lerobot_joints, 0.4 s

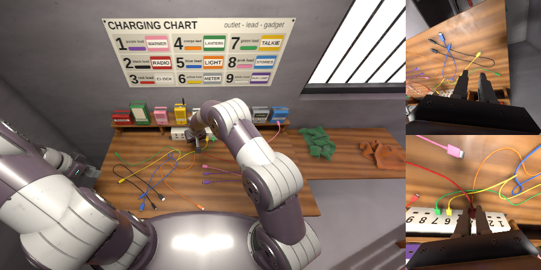R joints -28 43 25 75 -8 22 16, 525 43 912, 26 8 -96, -32 95 -1, 16. L joints 56 2 40 100 27 43 -106, 301 420 1027, 24 -20 -95, 49 87 -6, 26. Torso joints 754. Base. Head 0 52. Camera 17 2 1623, 61 0 -79, 0 -100 0
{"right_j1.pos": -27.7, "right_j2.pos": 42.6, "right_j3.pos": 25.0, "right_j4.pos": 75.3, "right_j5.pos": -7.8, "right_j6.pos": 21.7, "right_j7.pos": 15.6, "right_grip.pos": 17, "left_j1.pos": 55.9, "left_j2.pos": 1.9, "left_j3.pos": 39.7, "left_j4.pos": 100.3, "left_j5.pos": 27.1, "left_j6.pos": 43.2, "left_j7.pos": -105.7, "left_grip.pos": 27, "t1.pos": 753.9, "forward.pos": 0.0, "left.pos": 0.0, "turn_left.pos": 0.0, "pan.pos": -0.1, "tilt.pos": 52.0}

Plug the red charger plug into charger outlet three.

{"right_j1.pos": -32.9, "right_j2.pos": 50.6, "right_j3.pos": 24.3, "right_j4.pos": 65.3, "right_j5.pos": -19.0, "right_j6.pos": 26.9, "right_j7.pos": 45.5, "right_grip.pos": 0, "left_j1.pos": 55.9, "left_j2.pos": 1.8, "left_j3.pos": 39.7, "left_j4.pos": 100.4, "left_j5.pos": 27.1, "left_j6.pos": 43.2, "left_j7.pos": -105.7, "left_grip.pos": 27, "t1.pos": 753.9, "forward.pos": 0.1, "left.pos": 0.0, "turn_left.pos": 0.0, "pan.pos": -0.1, "tilt.pos": 52.0}
